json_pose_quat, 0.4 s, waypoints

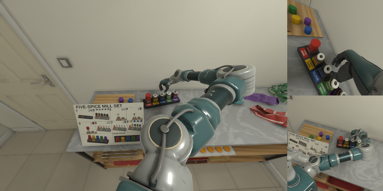R 128 -724 155, -2 -3 -100, 89 -46 0, 20, tips 15 30 124, 24 64 126, 6 65 125, -10 41 63, -22 40 58. Base. Head -70 45. Camera 77 -84 708, 24 -66 -71, -94 -34 0
{"arm": {"position": [0.128, -0.724, 0.155], "rotation": [0.008, 0.855, 0.519, -0.014], "gripper": 0.020, "thumb": [0.015, 0.030, 0.124], "index": [0.024, 0.064, 0.126], "middle": [0.006, 0.065, 0.125], "ring": [-0.010, 0.041, 0.063], "little": [-0.022, 0.040, 0.058]}, "base": [0.000, 0.000, 0.000], "head": [-1.222, 0.780]}

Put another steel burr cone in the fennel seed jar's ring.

{"arm": {"position": [0.245, -0.639, 0.153], "rotation": [0.007, 0.744, 0.668, -0.013], "index": [0.023, 0.065, 0.126], "ring": [-0.010, 0.041, 0.065], "little": [-0.021, 0.040, 0.060]}, "head": [-1.221, 0.780]}
